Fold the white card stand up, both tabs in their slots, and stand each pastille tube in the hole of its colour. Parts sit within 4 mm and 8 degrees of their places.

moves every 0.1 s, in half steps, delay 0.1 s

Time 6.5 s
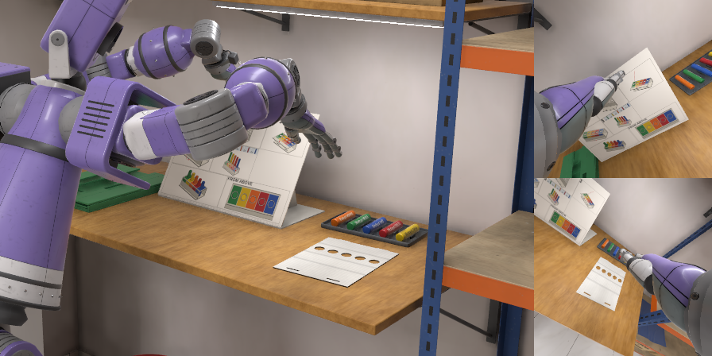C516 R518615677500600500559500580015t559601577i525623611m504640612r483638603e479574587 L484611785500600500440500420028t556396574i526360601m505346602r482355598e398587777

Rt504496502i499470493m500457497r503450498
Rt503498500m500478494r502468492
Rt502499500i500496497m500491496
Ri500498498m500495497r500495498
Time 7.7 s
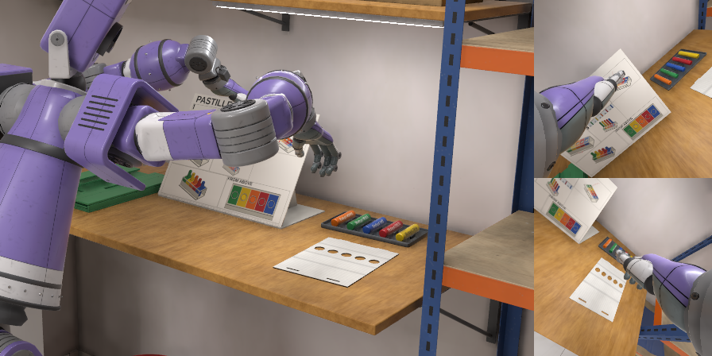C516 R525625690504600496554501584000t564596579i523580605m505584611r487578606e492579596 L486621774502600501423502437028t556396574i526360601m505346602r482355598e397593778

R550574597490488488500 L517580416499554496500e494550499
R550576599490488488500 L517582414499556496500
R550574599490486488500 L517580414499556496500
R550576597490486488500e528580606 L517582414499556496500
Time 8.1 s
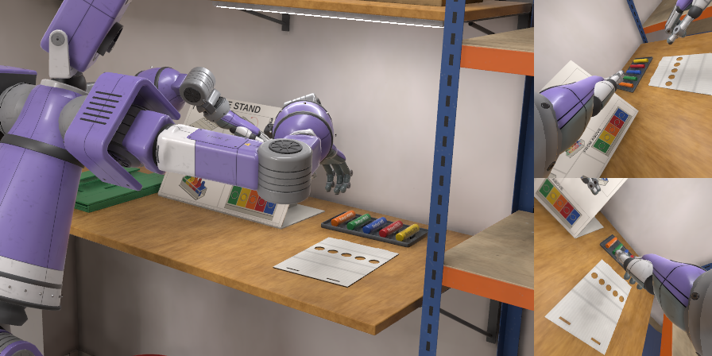C516 R535641709511599489547505588000t564596579i523580605m505584611r487578606e509600617 L490638756504600499404504471028t556396574i526360601m505346602r482355598e396604778

R550576599492486487500e518564606 L518584412499558496500
R548570594492486487500 L517580414499556494500
R546570594492486489500 L518582412499556494500
R542560579492488489500 L519578418499554496500
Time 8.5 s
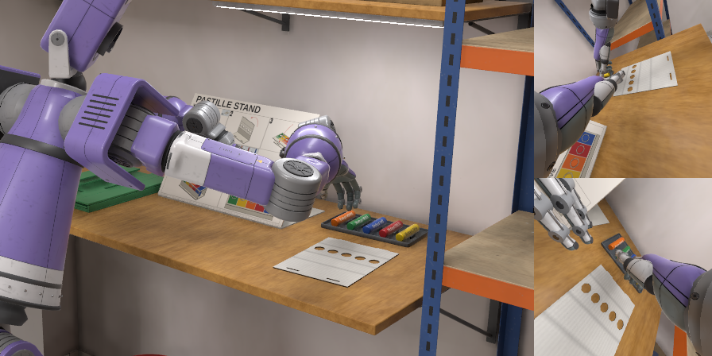C516 R545656729520597483538508592000t564596579i523580605m505584611r487578606e513615639 L494655738507600497401507512028t556396574i526360601m505346602r482355598e398615774

R534552566493490491500 L518576420499554496500
R526534544497492493500 L515564431501544496500
R518520529499494494500 L511552443501536496500
R510508514 L508536461500526498500
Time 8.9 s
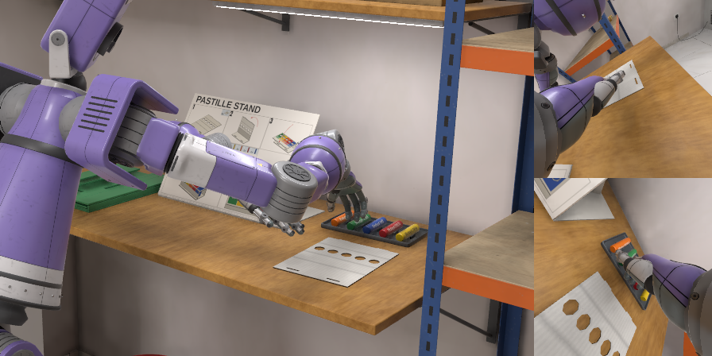C516 R552666741525595480533511594000t564596579i523580605m505584611r487578606e512621656 L497669722508600494411509545028t556396574i526360601m505346602r482355598e404623767

L506524477498516498500
L502512488e505500497
R500500500500500500500 L498504498500502500500e502496502
hold
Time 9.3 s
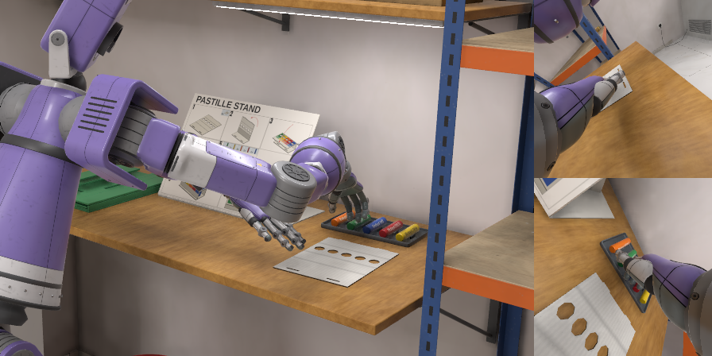C516 R553666742526594481532510594000t564596579i523580605m505584611r487578606e512621658 L498674717508599493417511554028t556396574i526360601m505346602r482355598e407625763

hold
hold
R498508498 L500508500
R497518495 L498520500
R495530493 L496534499
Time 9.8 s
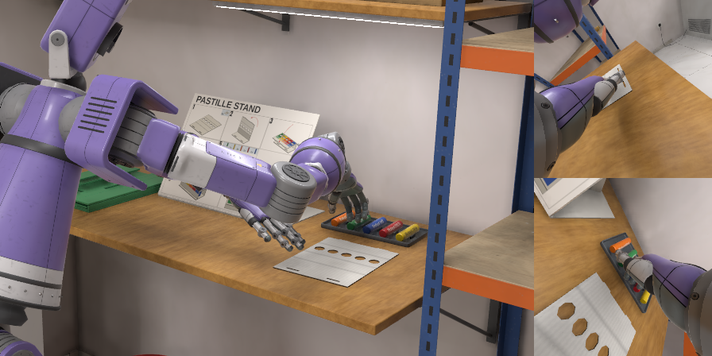C516 R552667742526595481532510594000t564596579i523580605m505584611r487578606e512622658 L498674718508599493417510554028t556396574i526360601m505346602r482355598e407625764

R495532493 L496542499
R493532495 L496548501
R495524495 L493546503
L493538505
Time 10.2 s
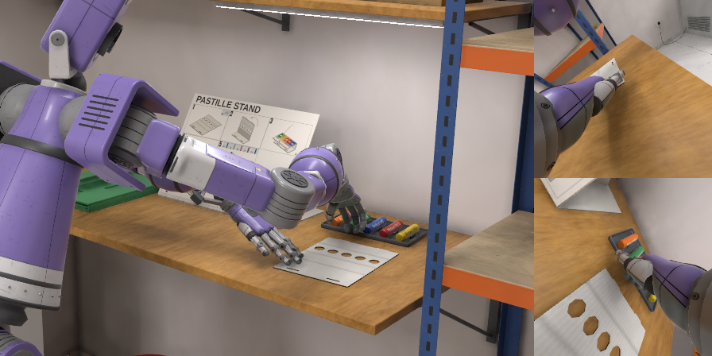C516 R551674741526594481532510594000t564596579i523580605m505584611r487578606e511624656 L497683718508599493417511554029t556396574i526359600m505345601r482355598e406629762

R500504500 L493534505i500499498r500499499
L495530503i500500499m499504505
R502502500 Li500504503m499506507r500501501
L496520501i500504504m499507508
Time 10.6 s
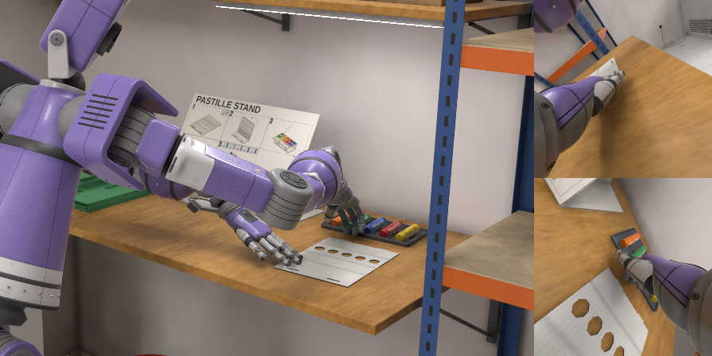C516 R551674741526594481532510594000t564596579i523580605m505584611r487578606e510625656 L497686718512599491417515554033t556396574i527354594m505341595r482352593e403633762

Li500504504m499507509r500503503
Li500504504m499507508r500503504
Li500505504m499509511r500505505
Li500505504m499508509r500506506
Li501504503m499509510
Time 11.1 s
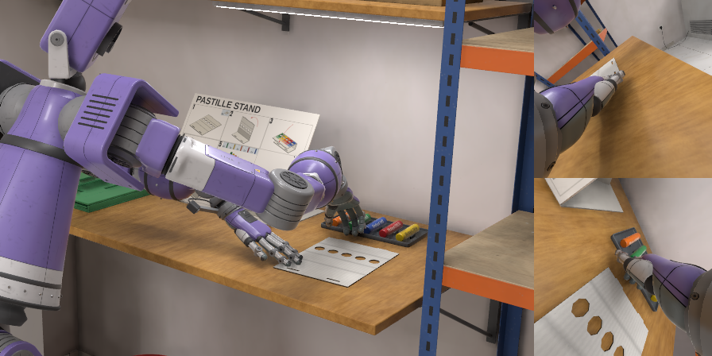C516 R551675741526594481532510594000t564596579i523580605m505584611r487578606e510625656 L497686718513599490418516554032t556396574i526355595m505342596r482353594e403633762

Li501501499m499509510
Li501503501r501507507
Li501500497m499509510r501507508
R502502502 Li501500497m499510511
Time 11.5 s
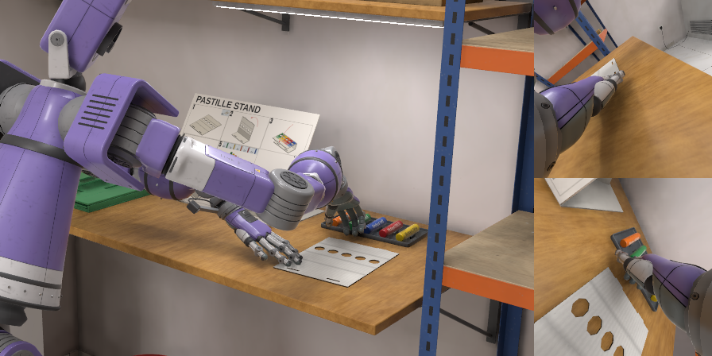C516 R551674741526594481532510594000t564596579i523580605m505584611r487578606e510625656 L497685718513599490418516554032t556396574i527355595m504343597r482354595e403633762

Li501500497r501508509
Li501501501m499511512r500506507
R502500500 Li500501504m499511513
Li499501504m499512514
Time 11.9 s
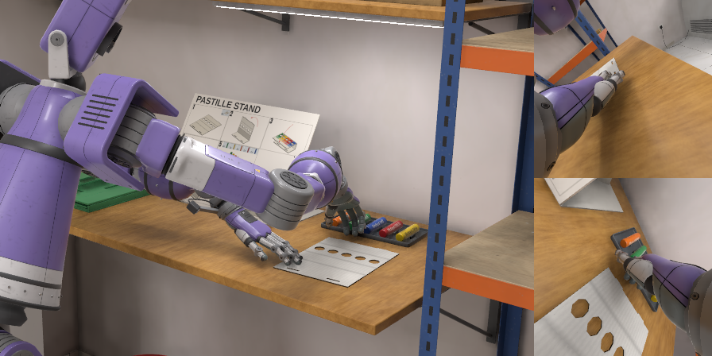C516 R551675741526594481532510594000t564596579i523580605m505584611r487578606e510625656 L497686718513599491418516554032t556396574i528355592m504343597r482353595e403633762

R502504500 Lm499513515
R500512498 Li499501502m499515516r501507508
R499516496 Li499501502m499517517r501507508
R497514493 Li499502503m499518518r501507509
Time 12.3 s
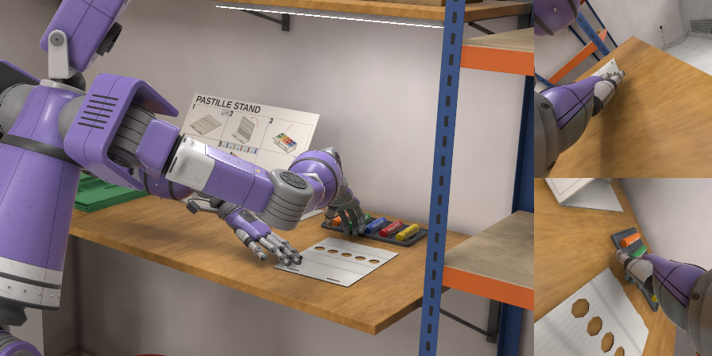C516 R551675741526594481532510594000t564596579i523580605m505584611r487578606e510625656 L497685718514599491418516554032t556396574i527355594m504343598r482354596e403633762

R495510491 Li499503504r501507508
R494506489 Lm500518517
R493500491496500501500 Li499502502m500518517r501507507
R497494493487500504500 Li499502502
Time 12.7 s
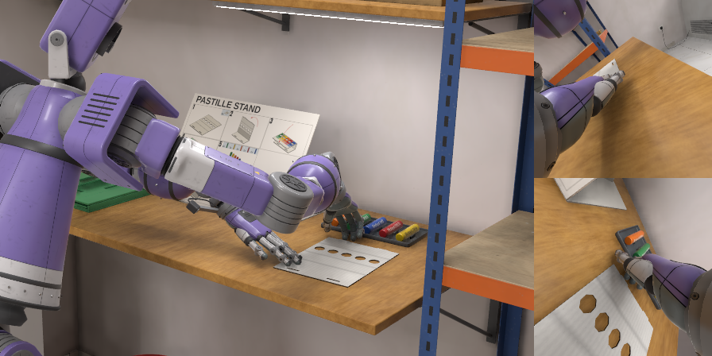C516 R550677739527594481532510594000t564596579i523581605m504584611r487578606e510626654 L498685717514599491418517554030t556396574i527356597m504345600r482356599e403633762

R498488498481500507500 Li500501500m500517516r501505505
R500484500476500509500i500496500 Li500501501r501505504
R500484500476500510500i500494499 Lm499518516r501505504
R498484500478500511500 Lr501504503
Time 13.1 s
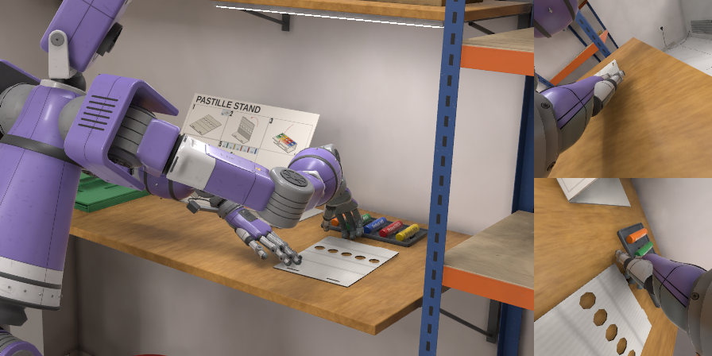C516 R549675738523593470532522592000t564596579i523585605m504584611r487578606e511624659 L498685717515598491418518554029t556396574i527357597m505346601r482357600e403633762

R498486498487504518500i500492499 Lr501504503
R501488494500508528500 Lm499518516r501504502
R501490492508512538500i501491498 Li499500500r500503501
R501492492512514540500i501491498 Lr500503500
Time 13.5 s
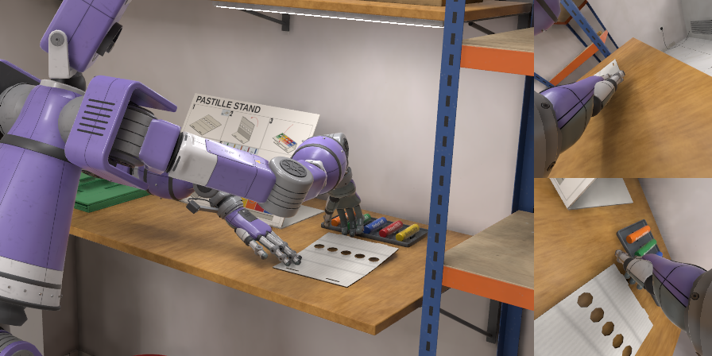C516 R549672738510592462531533589000t564596579i523584606m504584611r487578606e511621666 L498685717515598491418518554029t556396574i527357597m505346601r483356599e403633762

R501496492512514542500i501490498 Lm498519517r500504502
R501500492512514542500i500491498 Lr499502501
R499504492512518538500i500491498
R497506493512524530500 Lm497520518r499502503
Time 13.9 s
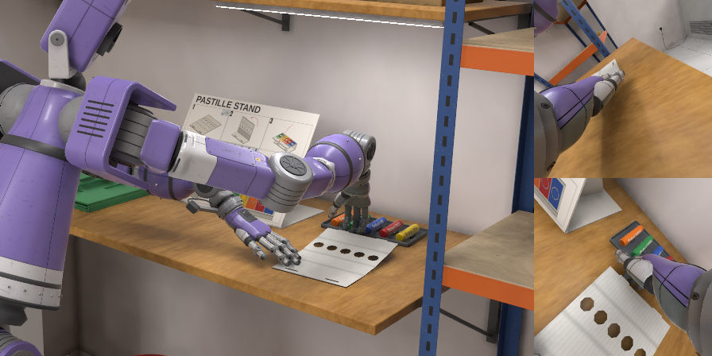C516 R548670738480594471531534589000t564596579i523582605m504584611r487578606e510620669 L497685717514598490418517555030t556396574i527356597m506345600r483357597e403633762

R495508493507530521500i500492499e503504482 Lr499501502
R493506495502538510500 Lm497521519r499502503
R490504496499542504500 Lm496521519r499503503
R486504496500546502500i499493500 Lr499503504
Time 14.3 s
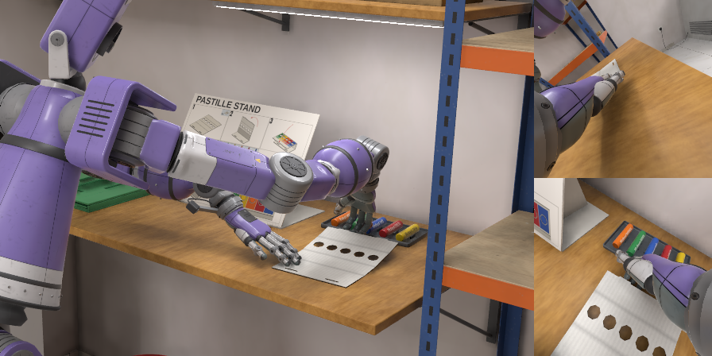C516 R547670738461591484544534583000t564596579i524580604m504584611r487578606e511620667 L497685717514598490418517555030t556396574i527356597m505345600r483356597e403633762

R488504496499538496500 Lm496522519
R490504496492526487500 Lr499503504
R494504499485510477500 Lm496522520
R494504499480498471500i499495500 Lr499504505
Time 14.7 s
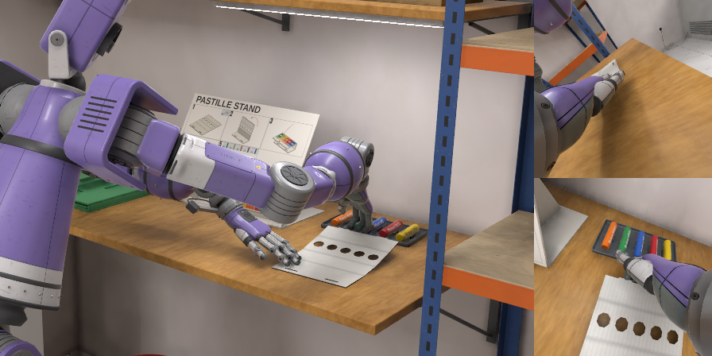C516 R545670738462592493565532569000t564596579i523579604m504584611r487579606e511623660 L497685717515598490418518555030t556396574i526357597m505346601r482356598e403633762

R494506497483488467500 Li500501501m496522520r499503504
R493510495489482468500i499496501r500498498 Lm496522519
R494516489500478476500i500497501 Lm496523519r499501502
R496516485515472484500i500501501
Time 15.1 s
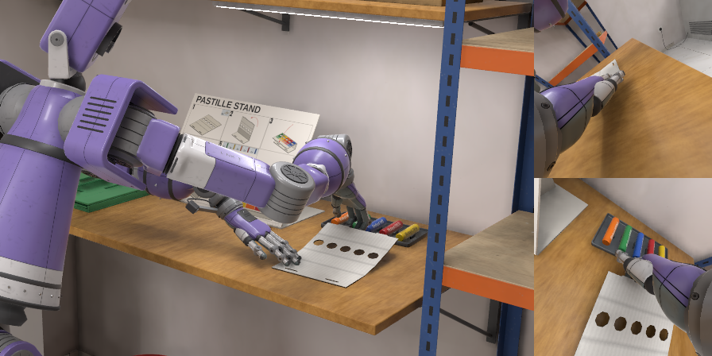C516 R544671738483597482568525569000t564596579i522575605m504584611r487578606e511623659 L497685717515598490418518555030t556396574i526357597m505346601r482356599e403633762

R497520483520472491500 Lm496522518r500501501
R498520490515482494500i500504500r500500501 Li500500501m496523519r500505505
R498514498509492497500i501504499
R502510500i501503499 Lr500500499
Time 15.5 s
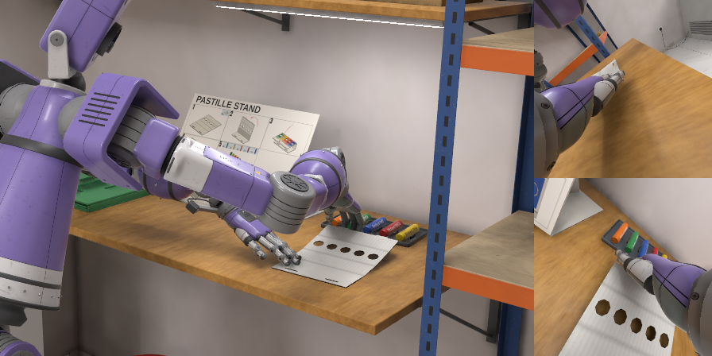C516 R544674735494599490556512582000t564596579i522577605m504584611r486578605e511624649 L497685717515598490418518555029t556396574i526357597m504347602r482357600e403633762

R502504500i501502499 Li500499498
R502502500i500501500 Lr500499498
Li501500500m496522518r500499498
L497522506i501499498r501499498
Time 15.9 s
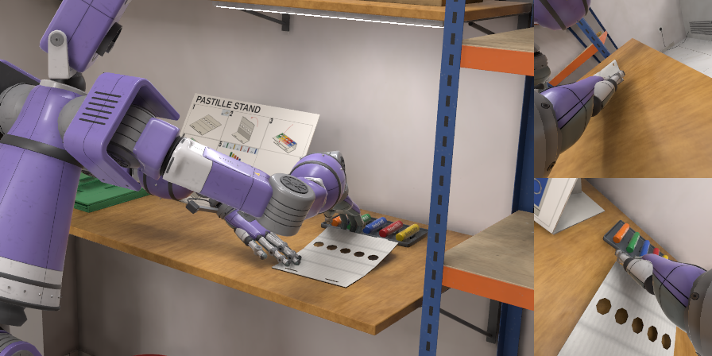C516 R544675735495599491556510582000t564596579i523581605m504584611r487578606e511625648 L497685717515598490418518555029t556396574i526357598m504347602r482357600e403633762

L501512504r501499497
L506496499r501499497
L511474496i500498497r500499496e531466497
L514460500i500497496m496518515r500500499e528460500
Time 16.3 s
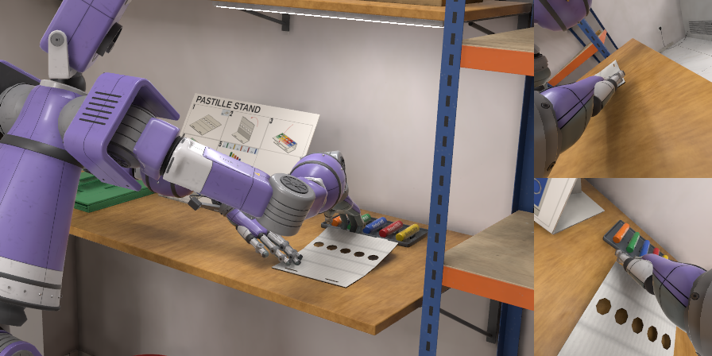C516 R544675735495599491556510582000t564596579i523581605m504584611r487578606e511625648 L498682716513599491418516555026t556396574i527359600m504352607r483357601e404632762

Ri500499500 L512452512504494511500m497515511r499499497e521460505
L518460529503490507500m499510506r500498499e516470504
L527474547502486502500m501500500e512478502
L535492560500484502500m503486490e513486496
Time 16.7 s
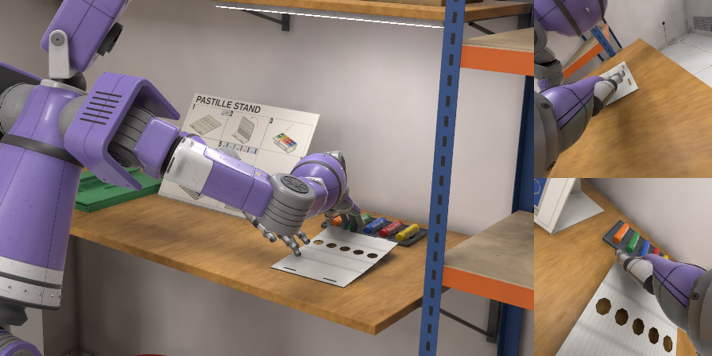C516 R544675735495599491556510582000t564596579i523580605m504584611r487578606e511625648 L502674721509599494415511551017t556396574i527358599m501371621r482354597e408625763

L540498567500484502500m503483488r500500499e515488492
L537506562500484500500m502487490r499499498e516494490
L527516547500488498500m501490491r500500499e512496490
L515530531500492500500m500493492r500501501e509498491
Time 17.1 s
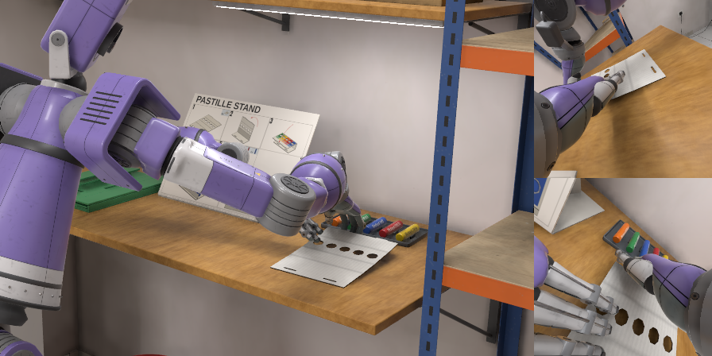C516 R544675735495599491556510582000t564596579i523580605m504584611r487578606e511625648 L509674733509599494410510541026t556396574i527358599m504352609r482354596e411623761

L506542513502496500500m500496495r500501501e507504491
L501548504e502516490
L495548503e498520490
L491544503r500501501
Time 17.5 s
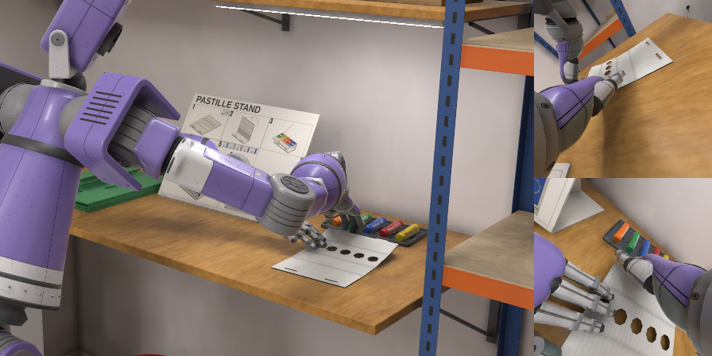C516 R544676735495599491556511582000t564596579i523581605m504584611r486579606e511625648 L511682736510599495409511539029t555396574i527358599m504345600r482354596e412624759

Rr500500499 L491538505r500501502
L491534503501500506500i500499499m500504505r500504505
Rr501499499 Li500504504m500505506r500506508
Li500504503r499505506
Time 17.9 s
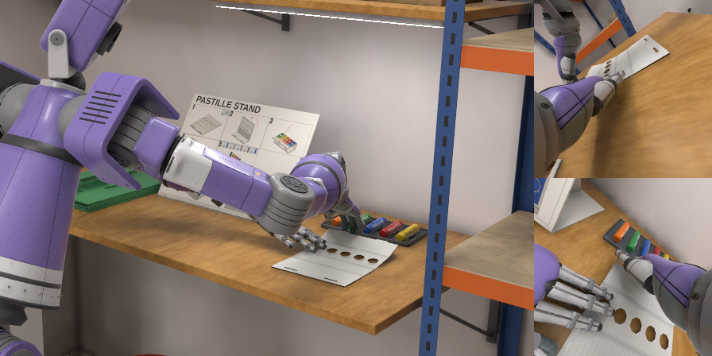C516 R544676735494599491556511582000t564596579i523581605m504584611r486579606e511625648 L510685736514599493409516539033t555396574i527354595m505341594r483350591e410627759

Rr501498499 Li500502502m499507509r499505507
Li500502502m499507510r499506508
Ri500498499 Li500502501m499508511r499507509
Li499503502m499510513r499508511
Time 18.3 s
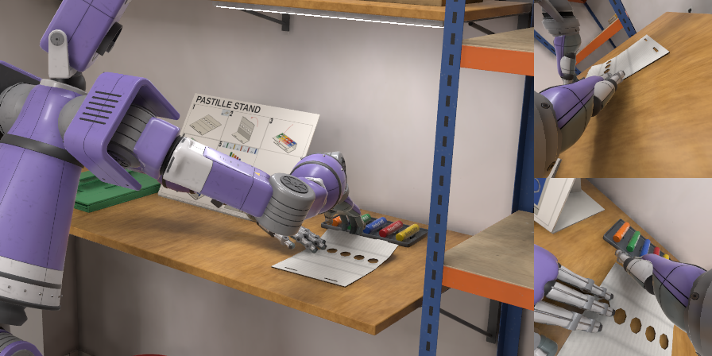C516 R544676735494599491556511582000t564596579i523581605m504584611r487579606e511625648 L510686736515599493409516539034t555396574i527354594m504340594r482350590e410628759

Rr500498498 Li499504504m500514515r499509511
Ri500498498 Li499503504m500514516r499510512
Lm500514516r500510512
Li500499500m500513514r500510512
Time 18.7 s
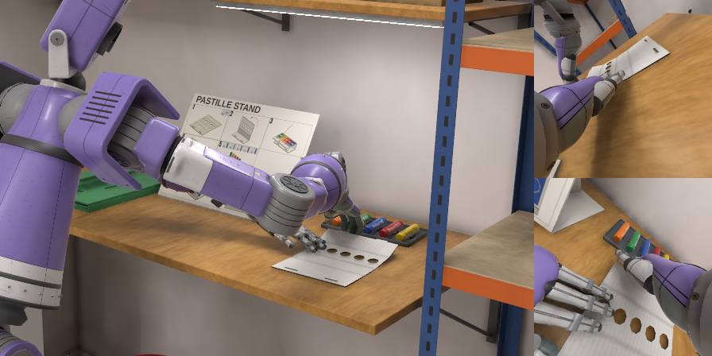C516 R544676735494599491556511582000t564596579i523580605m504584611r487579606e511625648 L510685736516599493410517539031t555396574i527357596m504343597r482352593e410628759

R500496500502500498500r500498499 Li500500501m500515515r500511512
R499494496509500495500 Li500501502m500516516
R496492489516502490500 Lr500511511
R493488483521502485500
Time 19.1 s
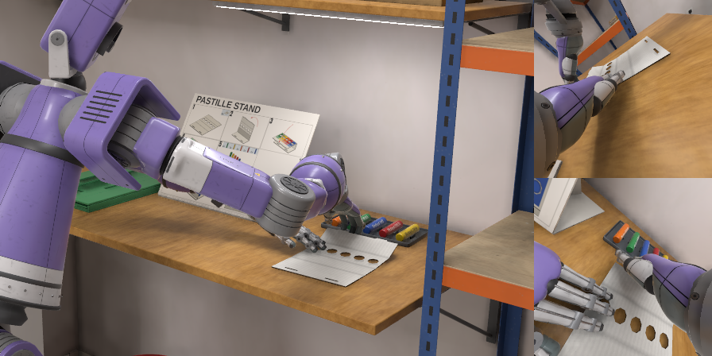C516 R543676735496600494556507583000t564596579i523581605m504584611r487579605e510625647 L511685736516598493410517539031t555396574i527356597m504344599r482353595e410628759

R489484478523502483500 Lm500515515r500512511
R486486476525502484500 Lr500513512
R484490473523500483500 Lm499516516
R482494473521500485500i499498499 Lm499516516r500513512
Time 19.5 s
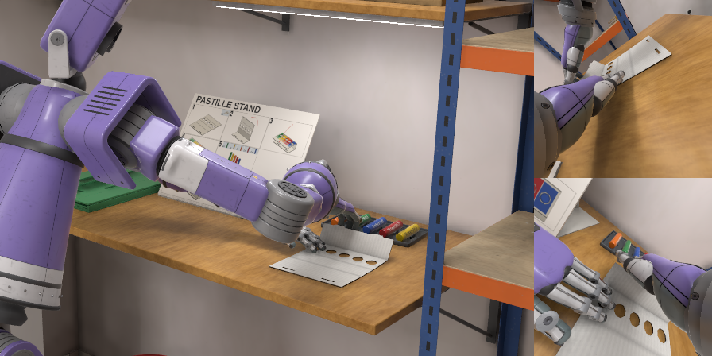C516 R541673731507599510557488582000t564596579i523581605m504584611r487579606e509624635 L511685736516598493410517540030t555396574i527357597m505345600r483355597e410628759

R482498473518500487500 Lm499517516r499511511
R487502480511500492500r500497499
R494504489i500497500 Lm498517516
R504502503495500503500e507494509
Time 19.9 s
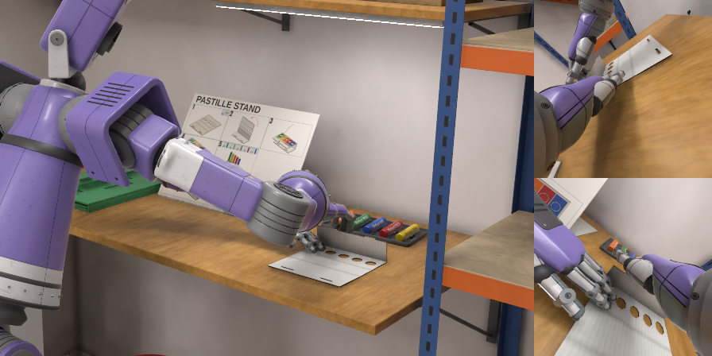C516 R539673728514597520555475580000t564596579i522581604m504584611r487579606e507622625 L511685736516598493410517540030t555396574i527357597m505346601r482357599e410628759

R514500514486502510500
R519502523480502513500 Lr500509509
R518506525477500515500r500498500 Lr500509508
R517512523477500515500 L495516503i499500500m498517516r500508508
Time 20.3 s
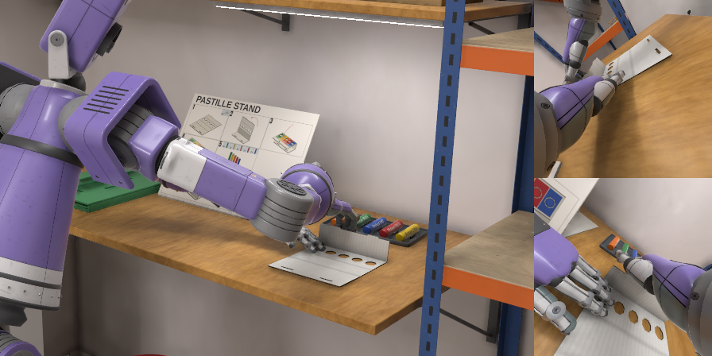C516 R541672731508599511556487582000t564596579i523579605m504584611r487577605e509622630 L511685736516598493410517540030t555396574i527357597m505346601r482357599e410628759

R517514521479500515500i501500500 L502504500
R515514519484500512500 L508484499r500507507
R512512516489500508500i500501500r500501500 L509466495i501500500
Ri500502500r500502500 L498460488502502510500m498514512r500505504
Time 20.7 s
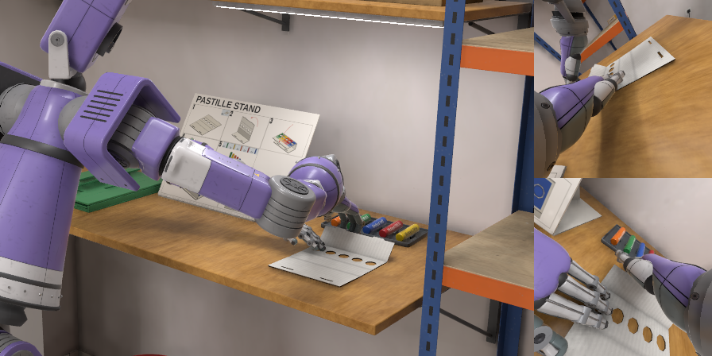C516 R544675734498600498557503582000t564596579i523579605m504584611r487576605e511624642 L512681735513599494409515540026t555396574i526357597m505353609r482363605e412626759

L484464475501506508500m499506504r500494494
R498500500 L466476458501512504500m500493494r500492492e487484518
L456492447502516502500m501485487r500492492e481494519
L449502439500518502500m501487488e477502519
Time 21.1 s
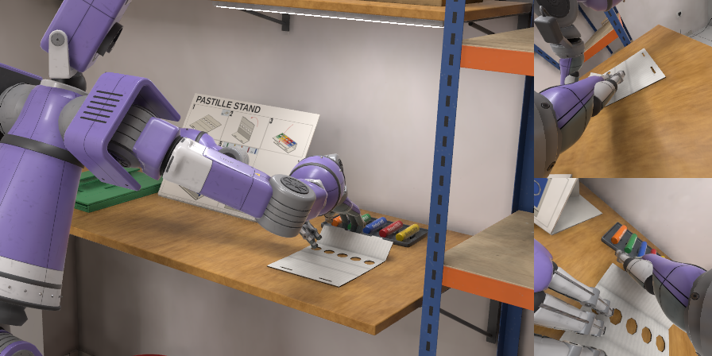C516 R544675735497600496557505582000t564596579i523581605m504584611r487578605e511624645 L507675729509599494411511545024t556396574i527357597m503358613r482358600e411622761

L450506442500516502500m501493492e479508515
L461504453500514502500m501497496r500499499e484506510
L471504465498510502500e491506505
L484502483498506500500
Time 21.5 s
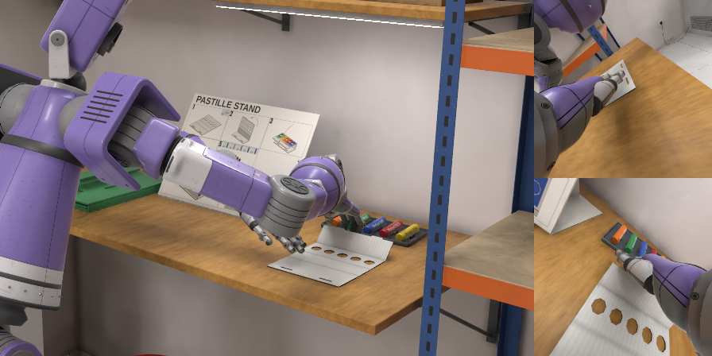C516 R544676735497600496557505582000t564596579i523581605m504584611r487578605e511625645 L498676718508599494417510554029t555396574i527357597m504347602r482355598e407623764

hold
hold
hold
hold
hold
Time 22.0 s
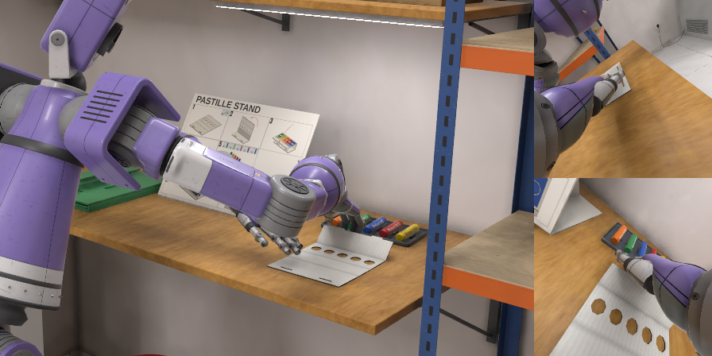C516 R544676735497600496557505582000t564596579i523581605m504584611r487578605e511624645 L497676717508599493418511556029t555396574i527357597m504347602r482355597e407624765

hold
hold
R498500500
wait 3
L495506503500502500500
L491514507500504500500
L491526509500504502500
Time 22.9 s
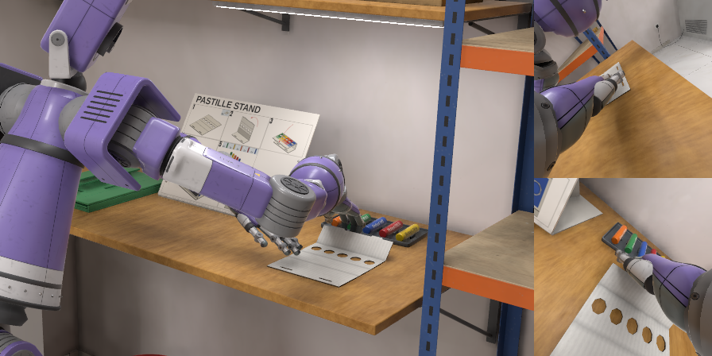C516 R544676735497600496557505582000t564596579i523581605m504584611r487578605e511624644 L496677717508599493418511556029t555396574i527357597m504347602r482355597e406624765

L491536509500504500500
L493540507
L493538507
R498498498 L493532505
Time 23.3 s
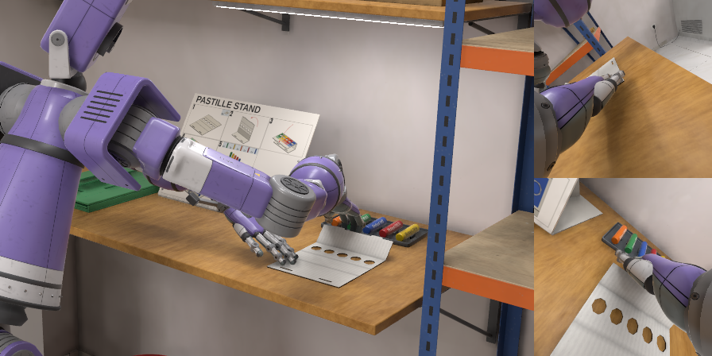C516 R544676735497600496557505582000t564596579i523581605m504584611r487578605e511624644 L495684719509599492419512558030t555396574i527357597m505345599r482355597e404627764

R495496495502502498500 L493530505m500501502
R491494491503504496500 L495524503503500507500r500503503
R488490488505504497500 Lm499504506r500504505
R488484488505504497500 Li499504505
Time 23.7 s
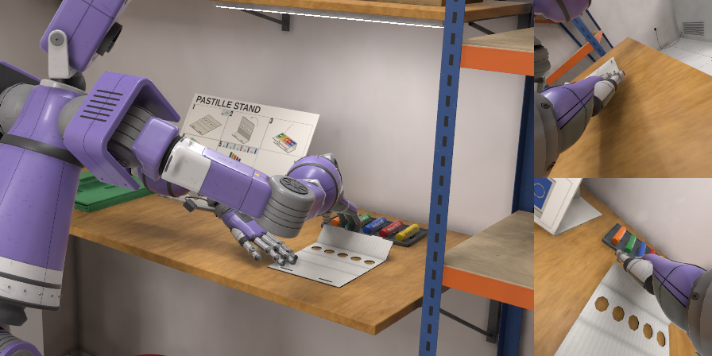C516 R542674733499600497558503581000t564596579i523581605m504584611r487578605e510624643 L494686719512599491420515558034t555396574i527353592m505341594r482351592e402630764

R488480488507502497500 Li499505506m499506508
R488472486507502497500 Lm499508510r500506507
R486464484507500497500r500499500 Li499506507m499509511r500506507
R487462482505500497500 Li499506507m499509511r500507508
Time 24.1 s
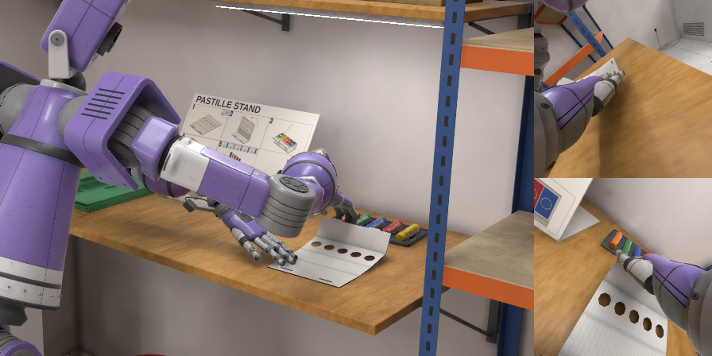C516 R539669731502600502559497580000t564596579i523581605m504584611r487579606e510622637 L495686719512599490420516558033t555396574i527354593m505342596r482352594e402630764

R487460482505500495500r500498500 Li499506507m499510512r500507508
R483458477507500495500i500499500 Li499507508m499511512r500507508
R478456470509500495500 Lm499511512r500508508
R473456463509500495500 Lm499512513r500508508
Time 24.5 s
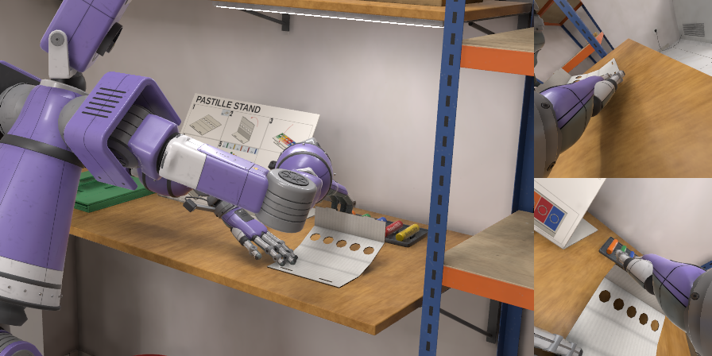C516 R536661727505600506559492580000t564596579i523581605m504584611r487580606e511617630 L495685719513599490420517558031t555396574i527356596m504343598r482354596e402630764

R470456459507500495500r500497500 Li499506507m500513514r501507508
R469464455507500495500 L493522505m500514514r501507508
R467470452507500495500r501497499 Lm500514514
R463478450507500497500 Li500505506m500514514
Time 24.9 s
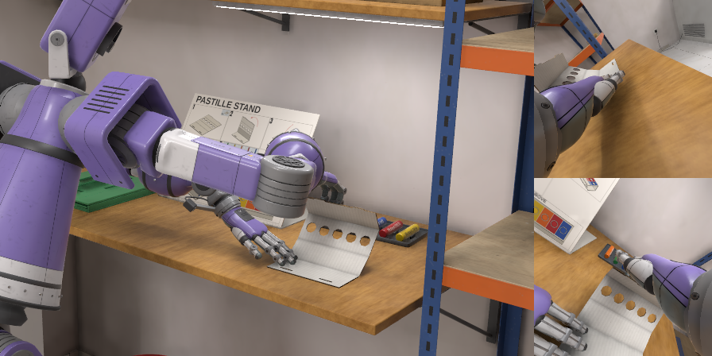C516 R530652718510599512558484580000t564596579i523580605m504584611r487580607e509608619 L495685719513599490420517558030t555396574i527357597m504345600r482355597e402630764

R463482450505500497500r500496499 Li500505505m500514514
R465490452504500499500 Lm500515514
R470498459 Li500504504m500515515
R490502484498502502500 Li500505505
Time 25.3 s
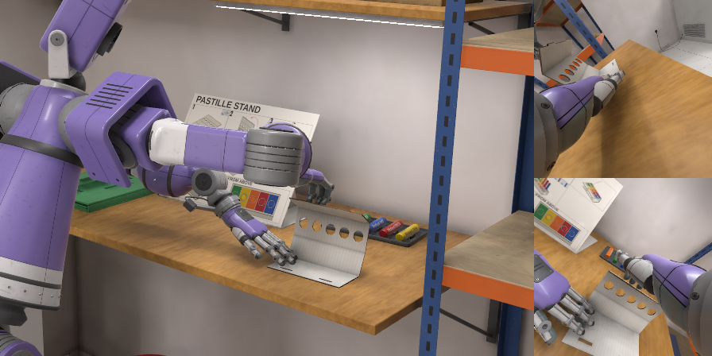C516 R523648708512598516558480579000t564596579i523580605m504584611r487578606e504592608 L495685719514599490420517558030t555396574i527357597m504345600r482355598e402630764

R512502514495502503500 Lm500516515
R532502539493500507500
R540504553493500507500
R542514555491500507500e527586561 Li499504504m500516515r501506506
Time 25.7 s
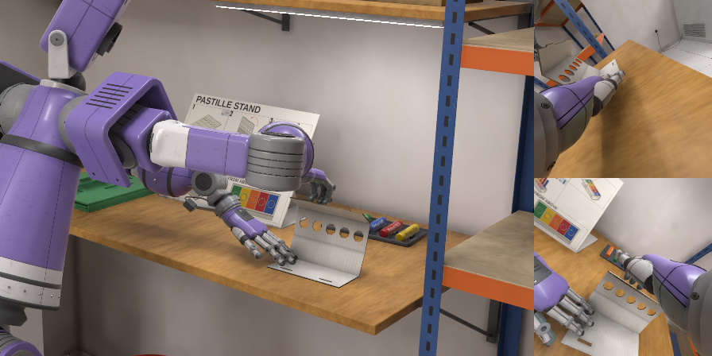C516 R525648711510599513558484580000t564596579i523580605m505584611r487577605e505594609 L495685719514599490420517558030t555396574i527357598m504346600r482356598e402630764

R540524553491500507500r500499500 Lm500517516
R540530553491500507500
R536534552491500507500r501500500 Lr501505505
R538532552491500505500
